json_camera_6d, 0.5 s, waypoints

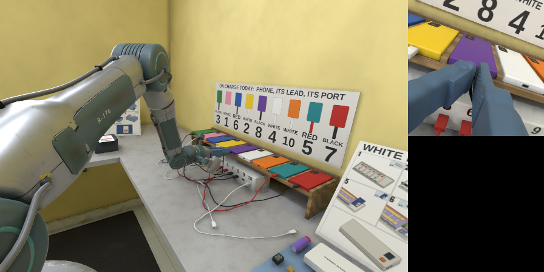R 99 70 894, 83 -3 56, 55 21 -80, 3. Base. Camera 426, 4 -96 -28
{"arm": {"position": [0.099, 0.070, 0.894], "rotation": [0.098, -0.977, -0.189, 0.555, 0.211, -0.805], "gripper": 0.003}, "base": [0.000, 0.000, 0.000]}

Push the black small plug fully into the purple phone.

{"arm": {"position": [0.102, 0.068, 0.896], "rotation": [0.100, -0.977, -0.188, 0.543, 0.212, -0.812], "gripper": 0.007}, "base": [0.000, 0.000, 0.000]}
